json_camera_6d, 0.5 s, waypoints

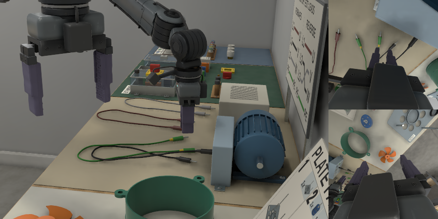R -136 -16 644, -2 94 35, -81 19 -55, 94. L 57 41 1123, 0 94 35, 6 35 -93, 23. Base. Camera 513, 1 -94 -35
{"right": {"position": [-0.136, -0.016, 0.644], "rotation": [0.581, 0.291, -0.760, -0.814, 0.190, -0.550], "gripper": 0.094}, "left": {"position": [0.057, 0.041, 1.123], "rotation": [0.998, -0.024, 0.061, 0.065, 0.352, -0.934], "gripper": 0.023}, "base": [0.000, 0.000, 0.000]}

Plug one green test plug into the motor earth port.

{"right": {"position": [-0.136, -0.016, 0.643], "rotation": [0.581, 0.290, -0.760, -0.814, 0.190, -0.550], "gripper": 0.094}, "left": {"position": [0.058, 0.089, 1.156], "rotation": [0.997, -0.026, 0.067, 0.071, 0.350, -0.934], "gripper": 0.023}, "base": [0.000, 0.000, 0.000]}
